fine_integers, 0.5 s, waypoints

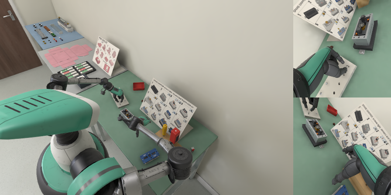R 395 72 133, 0 0 -100, 88 48 0, 96, tips 15 -12 123, 21 106 124, 4 106 125, -13 107 122, -28 104 102. L 457 447 61, 0 1 -100, -72 70 1, 5, tips 15 -32 125, 16 -61 126, 6 -43 74, -10 -40 66, -21 -39 60. Base. Camera 26 -442 1036, 45 55 -70, 77 -64 -1
39457,7158,13317,16032,27011,67,9600,1494,-1207,12305,2110,10567,12423,396,10634,12532,-1254,10671,12162,-2814,10437,10222,45689,44720,6102,12256,-28920,-157,516,1523,-3218,12488,1577,-6121,12562,641,-4346,7434,-986,-4010,6612,-2141,-3931,5968,0,0,0

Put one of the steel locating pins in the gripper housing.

39465,7153,13359,16033,27010,69,9600,1492,-1200,12307,2113,10562,12425,393,10631,12533,-1256,10666,12164,-2816,10434,10224,45987,44395,3272,12257,-28935,-159,484,1531,-3221,12492,1571,-6143,12567,639,-4347,7445,-999,-3964,6580,-2098,-3889,5954,0,5,1
